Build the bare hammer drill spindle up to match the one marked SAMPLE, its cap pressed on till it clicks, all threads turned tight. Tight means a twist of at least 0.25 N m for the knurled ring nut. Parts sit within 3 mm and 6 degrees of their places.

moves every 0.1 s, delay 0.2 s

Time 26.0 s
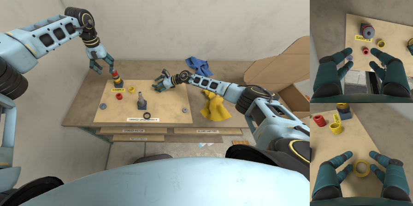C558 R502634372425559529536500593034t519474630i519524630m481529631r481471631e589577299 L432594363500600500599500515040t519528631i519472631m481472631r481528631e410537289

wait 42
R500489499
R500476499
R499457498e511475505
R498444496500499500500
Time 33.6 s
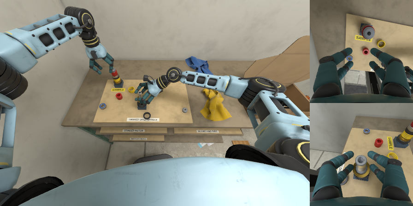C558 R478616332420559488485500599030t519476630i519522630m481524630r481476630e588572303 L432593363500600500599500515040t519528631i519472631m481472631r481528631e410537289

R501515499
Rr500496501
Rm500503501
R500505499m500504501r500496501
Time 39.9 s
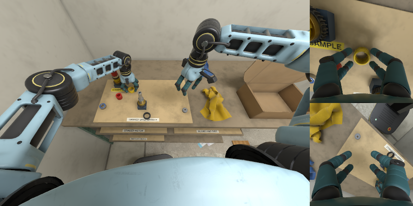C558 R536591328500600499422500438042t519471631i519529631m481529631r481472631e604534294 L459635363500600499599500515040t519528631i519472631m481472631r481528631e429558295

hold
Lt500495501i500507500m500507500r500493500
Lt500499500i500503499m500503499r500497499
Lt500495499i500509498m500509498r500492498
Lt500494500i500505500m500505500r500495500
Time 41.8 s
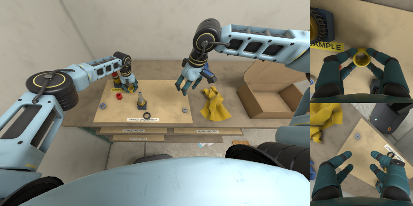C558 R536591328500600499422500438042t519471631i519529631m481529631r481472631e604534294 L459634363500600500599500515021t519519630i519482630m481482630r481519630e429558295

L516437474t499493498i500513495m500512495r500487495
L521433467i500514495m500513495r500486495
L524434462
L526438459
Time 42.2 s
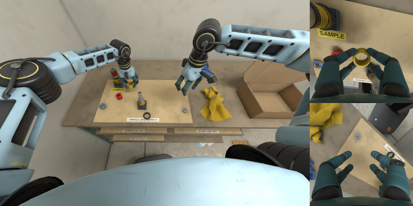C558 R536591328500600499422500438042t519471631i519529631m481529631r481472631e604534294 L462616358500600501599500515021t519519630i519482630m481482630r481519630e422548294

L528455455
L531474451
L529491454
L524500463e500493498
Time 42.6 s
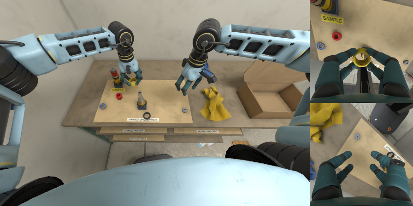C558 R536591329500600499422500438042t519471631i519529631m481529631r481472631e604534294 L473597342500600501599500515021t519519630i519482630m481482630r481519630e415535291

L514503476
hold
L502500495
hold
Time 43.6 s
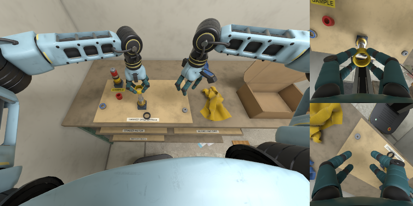C558 R536591329500600499422500438042t519471631i519529631m481529631r481472631e604534294 L479597333500600500599500515021t519519630i519482630m481482630r481519630e415533291

L499531499
L499531499
L499527499
L499521498
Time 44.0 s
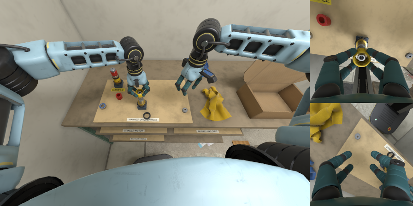C558 R536591329500600499422500438042t519471631i519529631m481529631r481472631e604534294 L479607333500600499599500515021t519519630i519482630m481482630r481519630e416538292

L500516498
L500515499
L499517499
L499520499
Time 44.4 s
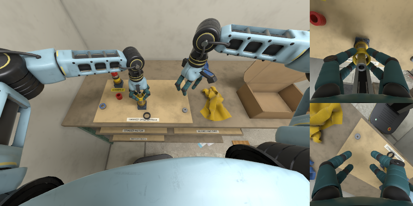C558 R536591329500600499422500438042t519471631i519529631m481529631r481472631e604534294 L479614332500600500599500515021t519519630i519482630m481482630r481519630e417541293

L499522499
L499518499
L500513498
L499507498
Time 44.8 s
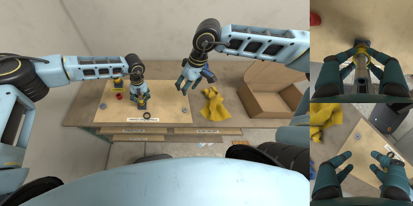C558 R536591329500600499422500438042t519471631i519529631m481529631r481472631e604534294 L479621333500600500599500515021t519519630i519482630m481482630r481519630e417544293

Lt500494498i500511496m500510496r500489496
Lt500498500i500504499m500503499r500496499
Lt500501500i500499500m500499500r500501500
Lt500503500i500497500m500497500r500503500
Lt500504500i500496500m500496500r500504500
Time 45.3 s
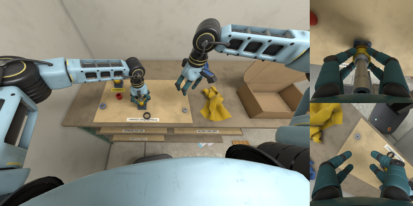C558 R536591329500600499422500438042t519471631i519529631m481529631r481472631e604534294 L479623332500600500599500515021t519519630i519482630m481482630r481519630e417545293

L500500499
Lt500502500
Li500497500m500497500r500502500
Lt500502500
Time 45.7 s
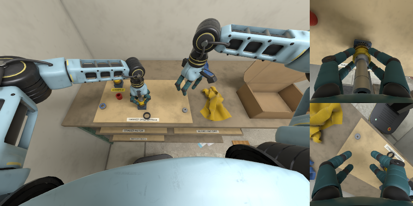C558 R536591329500600499422500438042t519471631i519529631m481529631r481472631e604534294 L479623332500600500599500515029t519523630i519478631m481478630r481523630e417545293

Li500497501m500497501r500502501
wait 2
L499484499t499502501i500498500m500498500r500502500
L499466499
L499446499
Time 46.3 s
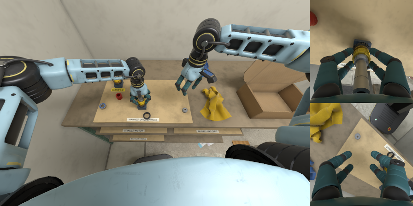C558 R536591329500600499422500438042t519471631i519529631m481529631r481472631e604534294 L479623332500600500599500515035t519525630i519474631m481474631r481526631e417545293

R498500498 L495436498t500501500m500499500r500501500
R489506495 L478443500
R476515492 L458458502e470480482
R461526489 L438475504
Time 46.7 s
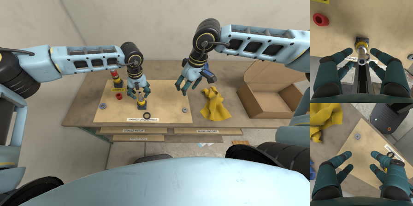C558 R535591328500600499422500438042t519471631i519529631m481529631r481472631e604534294 L479606332500600500599500515038t518527631i519473631m481473631r481527631e415539292

R449534486e462502529 L425485505
R443538483e455504531 L419491505
R441540482 L418493504
R441541481 L420493504
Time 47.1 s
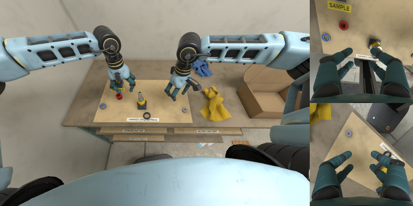C558 R520602325501600499422500438042t519471631i519529631m481529631r481472631e592535303 L456596334501600500599499515039t518528631i519473631m481473631r481527631e400534282

R441541481 L424494504
R442540482 L436495503
R446538483 L451496502
R455531486 L471498501
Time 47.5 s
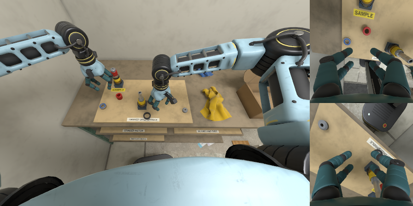C558 R503614320501600499422501438042t519471631i519529631m481529631r481472631e579538311 L433595336501600500599499515039t518528631i519473631m481473631r481527631e391535274

R467523489 L486498500
R481513493
hold
R498502498
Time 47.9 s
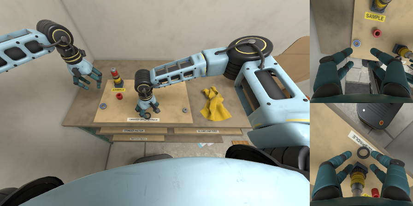C558 R488625315501600499422500438042t519471631i519529631m481529631r481472631e561546315 L423594337500600500599500515039t518528631i519473631m481473631r481527631e387536269

hold
L501500499
hold
hold
hold
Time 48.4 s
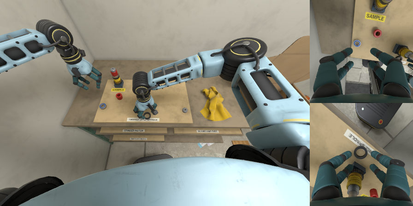C558 R487625315500600499422500438042t519471631i519529631m481529631r481472631e560546315 L423594337500600500599500515039t518528631i519473631m481473631r481527631e387536269

hold
hold
R502500500 L502499500
L503499500
R503500500
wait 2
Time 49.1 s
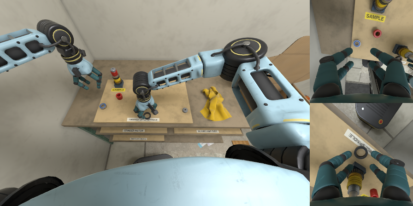C558 R488625315500600499422500438042t519471631i519529631m481529631r481472631e560546315 L424594337500600500599500515039t518528631i519473631m481473631r481527631e387536270

hold
R501510499
R501520499501500500500
R501525499
R501524500
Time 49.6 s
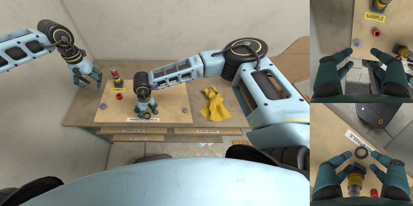C558 R488627315500600499422500438042t519471631i519529631m481529631r481472631e560548315 L424594337500600500599500515039t518528631i519473631m481473631r481527631e387536270

R502521499
R502517499e496505500
R501511499e497502500
Re499501500
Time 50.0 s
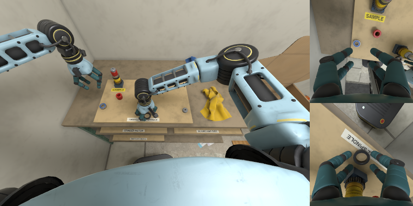C558 R488634315501600500422500438042t519471631i519529631m481529631r481472631e559551315 L424594337500600500599500515039t518528631i519473631m481473631r481527631e387536270

hold
R501500499
hold
Rt500505500i500495500m500494500r500506500
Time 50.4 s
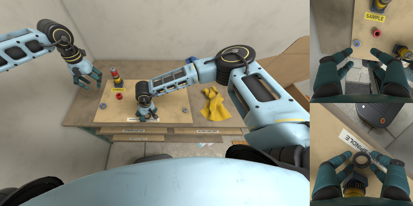C558 R488637315500600500422500438042t519471631i519529631m481529631r481472631e558551315 L424594337500600500599500515039t518528631i519473631m481473631r481527631e387536270

Rt500511500i500489500m500488500r500511500
Rt500511500i500489500
Rt500502500i500496500m500496499r500504499
Rt500503499i500492498m500492497r500509497
Rt500508497i500485495m500485494r500516494
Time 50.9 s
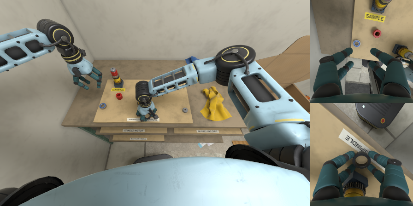C558 R488637315500600500422500438026t519479631i519522631m481521632r481479631e558551315 L424594337500600500599500515039t518528631i519473631m481473631r481527631e387536270

Rt500510496i500483493m500483493r500518493
hold
Ri500486494
Rm500486495
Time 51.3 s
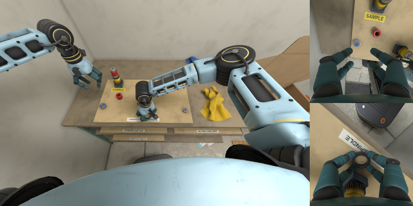C558 R488637315500600500422500438023t519480630i519519630m481519630r481481630e558551315 L424594337500600500599500515039t518528631i519473631m481473631r481527631e387536270

Ri500487495r500515495
hold
hold
R501488499
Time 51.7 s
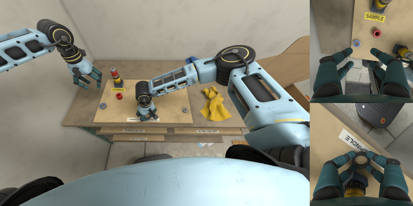C558 R488637315500600500422500438022t519481630i519519629m481518630r481482630e558551315 L424594337500600500599500515039t518528631i519473631m481473631r481527631e387536270

R500474499
R500455500
R501441500
R501434500500497500500
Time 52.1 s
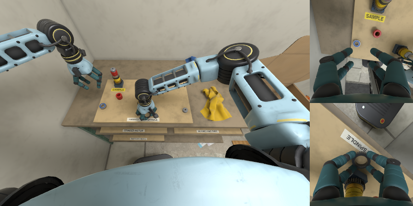C558 R488632315500600500422500438022t519481630i519519629m481518630r481481630e559549315 L424594337500600500599500515039t518528631i519473631m481473631r481527631e387536270

R501434499500491500500
R500447500500476500500
R500463500499461500500
R500478501499448500500
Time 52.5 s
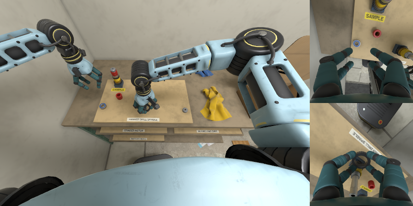C558 R488609315500600501429500430022t519481630i519519629m481518630r481481630e563538314 L424594337500600500599500515039t518528631i519473631m481473631r481527631e387536270

R500487502500441500500
R500491502500437500500e499499500
R500492502500435500500
R500491501500435500500
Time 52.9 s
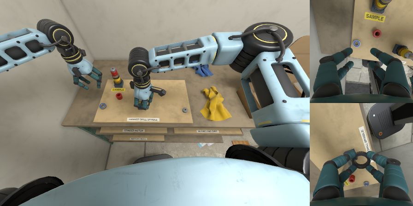C558 R488603316499600500485500401022t519481630i519519629m481518630r481481630e564537313 L424594337500600500599500515039t518528631i519473631m481473631r481527631e387536270

R499492501501435500500
R499492502501436500500
R500492502501436500500
R500492502500436500500
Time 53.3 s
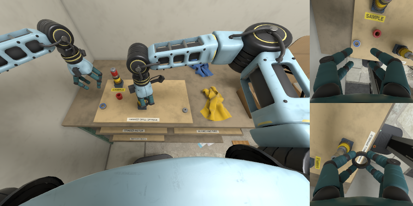C558 R487601317500600500556500417022t519481630i519519629m481518630r481481630e563538314 L424594337500600500599500515039t518528631i519473631m481473631r481527631e387536270

R500492501500435500500
R500492501500435500500
R500492502500435500500
R500492503500435500500
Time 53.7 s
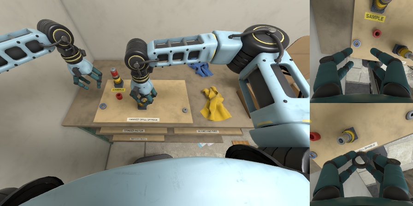C558 R487598318500600500595500469022t519481630i519519629m481518630r481481630e563538314 L424594337500600500599500515039t518528631i519473631m481473631r481527631e387536270

R499493504500436501500i501486495m501487495r501516493e498499500
R498496506500436501500
R496498509500435501500
R495501512500435500500i501486495m501486495r501515494
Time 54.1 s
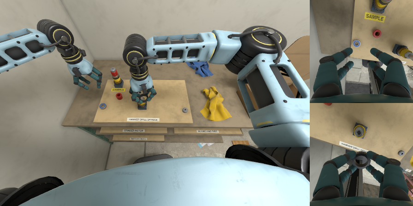C558 R486596319500600500591500542022t519481630i519519629m481518630r481481630e563539314 L424594337500600500599500515039t518528631i519473631m481473631r481527631e387536270

R494502513500435500500
R494503514500435500500
R494504514500435501500i501486495m501487495r501515494
R494504515501435501500i501486495m501487495r501515494
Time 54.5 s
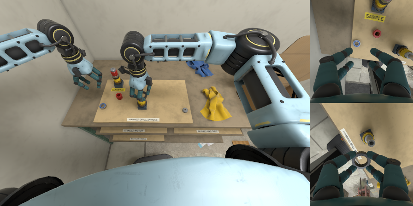C558 R484597323501600499537500593022t519481630i519519630m481518630r481481630e560540314 L424594337500600500599500515039t518528631i519473631m481473631r481527631e387536270

R494503514501436501500i501486495m501487495r501515494
R494503514501437500500i501486495m501487495r501515494
R494502514500440500500i501486495m501487495r501515494
R495502511500449500500i501486495m501487495r501515494
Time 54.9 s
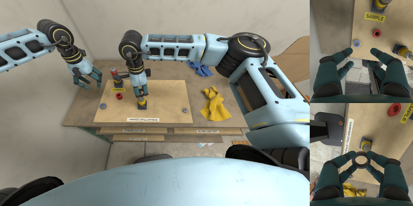C558 R482598328500600500464500593022t519481630i519519630m481518630r481481630e558543314 L424594337500600500599500515039t518528631i519473631m481473631r481527631e387536270

R497502508500462501500i501486495m501487495r501515494
R499501504501477501500i501486495m501487495r501515494
Ri501486495m501487495r501515494
R501499500501496500500i501486495m501487495r501515494
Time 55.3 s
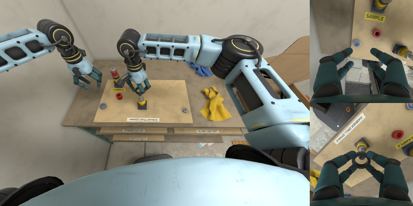C558 R480599332500600500418500557022t519481630i519519630m481518630r481481630e555544314 L424594337500600500599500515039t518528631i519473631m481473631r481527631e387536269

Rt499508497i501486495m501487495r501515494
Ri502486495m502487495r502515494
Ri502486495m502487495r502515494
Ri502486495m502487495r502515494
Ri502486495m502487495r502515494
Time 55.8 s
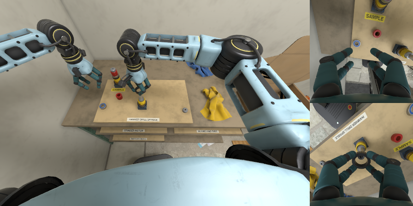C558 R480599333500600501416500555022t519481629i519519630m481518630r481481630e554544314 L424594337500600500599500515039t518528631i519473631m481473631r481527631e387536270

Ri502486495m502487495r502515494
Ri502486495m502487495r502515494
Ri502486495m502487495r502515494
Ri502486495m502487495r502515494
R501503499i502486495m502487495r502515494
R501510499499500500500i502486495m502487495r502515494
R501519498i502486495m502487495r502515494
R501527499i502486495m502487495r502515494
R501531499i502486495m502487495r502515494
R501530499i502486495m502487495r502515494
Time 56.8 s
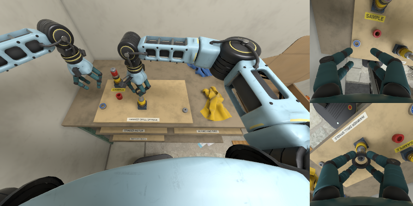C558 R480602333500600500416500555022t519481629i519519630m481518630r481481630e554546315 L424594337500600500599500515039t518528631i519473631m481473631r481527631e387536270

R501525499i502486495m502487495r502515494
R502519498i502486495m502487495r502515494
R502514499i502486495m502487495r502515494
R501510499i502486495m502487495r502515494
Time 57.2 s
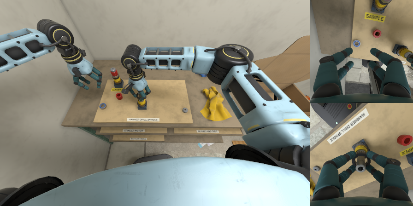C558 R480612333501600500416501555022t519481629i519519630m481518630r481481630e554550315 L424594337500600500599500515039t518528631i519473631m481473631r481527631e387536269

R501507499i502486495m502487495r502515494
Ri502486495m502487495r502515494
Ri502486495m502487495r502515494
Ri502486495m502487496r502515494
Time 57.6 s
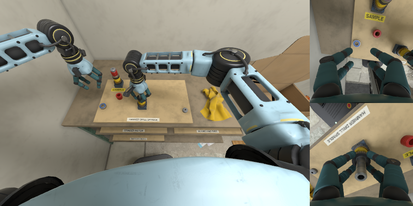C558 R480616333500600500416500555022t519481629i519519630m481518630r481481630e554552314 L424594337500600500599500515039t518528631i519473631m481473631r481527631e387536269

R501500499i502486495m502487496r502515494
Ri502486495m502487496r502515494
R501500499500503500500i502486495m502486495r502515494
R501500499500523500500i502486495m502486495r502515494
R501500499500545500500i502486495m502486495r502515494
R501500499500562501500i502486495m502486495r502515494
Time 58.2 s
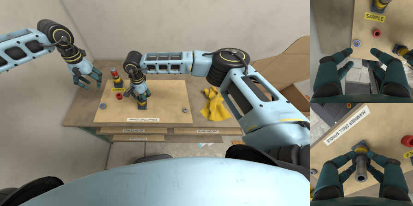C558 R480617333500600500417500556022t519481629i519519630m481519630r481481630e554552314 L424594337500600500599500515039t518528631i519473631m481473631r481527631e387536270

R501500499500569501500t499508498i502486495m502486495r502515494
R501500499500571500500i502486495m502486495r502515494e499500500
R501500499500572500500i502486495m502486495r502515494
R501500499500572500500i502486495m502486495r502515494
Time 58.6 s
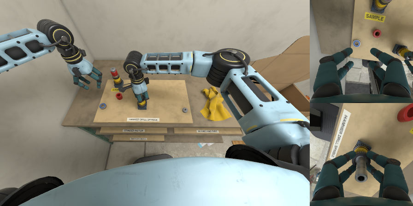C558 R480617333500600500462500593022t519481629i519519630m481519630r481481630e554553315 L424594337500600500599500515039t518528631i519473631m481473631r481527631e387536270

R501500499500572500500i502486495m502486495r502515494
R501500499500571500500i502486495m502486495r502515494
R501500499500571500500i502486495m502486495r502515494
R501500499501572500500i502486495m502486495r502515494
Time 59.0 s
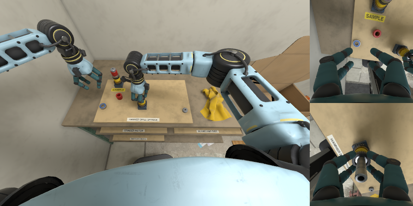C558 R480617333500600500552500585022t519481630i519519630m481519630r481481630e554553315 L424594337500600500599500515039t518528631i519473631m481473631r481527631e387536270

R501500499501572500500i502486495m502486495r502515494
R500500499500572500500i502486495m502486495r502515494
R501500500500572500500i502486495m502486495r502515494
R501500500500572500500i502486495m502486495r502515494
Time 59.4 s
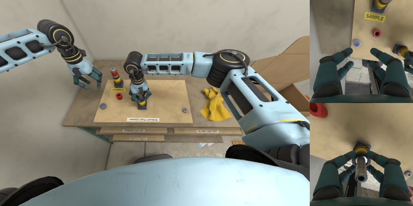C558 R480617333500600500596500529022t519481630i519519630m481519630r481481630e554553315 L424594337500600500599500515039t518528631i519473631m481473631r481527631e387536270

R501500499500571500500i502486495m503486495r502515494
R501500499500571500500i502486495m503486495r502515494e499498500
R501500499500572500500i503486495m503486495r502515494
R501500499500572500500i503486495m503486495r503515494
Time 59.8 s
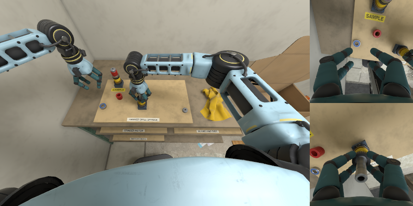C558 R480617333500600500586500449022t519481630i519519630m481519630r481481630e554554314 L424594337500600500599500515039t518528631i519473631m481473631r481527631e387536270

R501500499500572500500i503486495m503486495r503515494
R501500499500572500500i503486495m503486495r503515494
R501500499500572500500i503486495m503486495r503515494
R501500499500572500500i503486495m503486495r503515494
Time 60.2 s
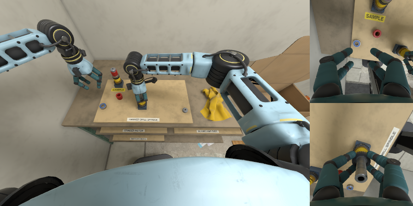C558 R480617333500600501509501400022t519481630i519519630m481519630r481481630e554554314 L424594337500600500599500515039t518528631i519473631m481473631r481527631e387536270

R501500499500571500500i503486495m503486495r503515494
R501500499500571500500i503486495m503486495r503515494
R501501499499568500500t499506498i502489496m502490496r502511496
R501501499499549500500t500502499i501496499m501496499r501504499
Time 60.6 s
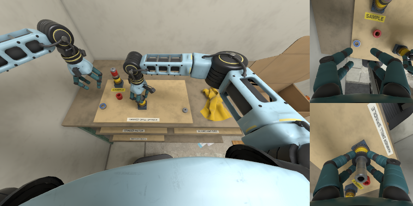C558 R480617333501600500433501426022t519481630i519519630m481519630r481481630e554555314 L424594337500600500599500515039t518528631i519473631m481473631r481527631e387536270

Rt500499500i500501500m500501500r500499500
Rt500497500i500503500m500503500r500497500
Ri500503500m500503500
hold
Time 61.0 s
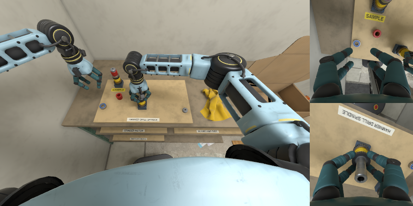C558 R480617333501600499405500470025t519479630i519520630m481520630r481480630e554556314 L424594337500600500599500515039t518528631i519473631m481473631r481527631e387536270

Rt500499500
hold
hold
R501499499501477500500
R501499499501454501500
